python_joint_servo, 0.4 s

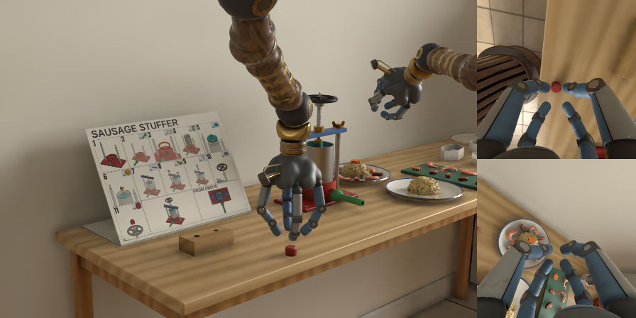R joints 77 -20 -35 109 7 -42 61, 583 -498 249, 70 -37 -61, -41 -91 8, 28, tips 0 -24 179, 24 0 179, 0 24 179, -23 0 179. L joints 53 56 -139 97 40 -55 -60, 434 200 65, 1 -1 -100, 70 71 0, 42, tips 0 31 178, 31 0 179, 0 -31 179, -31 0 179. Torso joints 661. Base. Camera -421 1427 591, 62 -75 -24, -77 -64 0
right.servo_j([1.336, -0.354, -0.615, 1.900, 0.127, -0.731, 1.058])
right.gripper.move(0.028)
right.move_thumb(0.000, -0.024, 0.179)
right.move_index(0.024, 0.000, 0.179)
right.move_middle(0.000, 0.024, 0.179)
right.move_ring(-0.023, 0.000, 0.179)
left.servo_j([0.933, 0.981, -2.419, 1.687, 0.706, -0.966, -1.043])
left.gripper.move(0.042)
left.move_thumb(0.000, 0.031, 0.178)
left.move_index(0.031, 0.000, 0.179)
left.move_middle(0.000, -0.031, 0.179)
left.move_ring(-0.031, 0.000, 0.179)
torso.move(0.661)
base.move(0.000, 0.000, 0.000)

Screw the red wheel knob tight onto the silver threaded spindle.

right.servo_j([1.336, -0.353, -0.614, 1.900, 0.127, -0.731, 1.058])
right.move_thumb(0.000, -0.023, 0.179)
left.servo_j([0.919, 0.975, -2.417, 1.663, 0.728, -0.969, -1.054])
left.move_middle(0.000, -0.031, 0.178)
left.move_ring(-0.031, 0.000, 0.178)
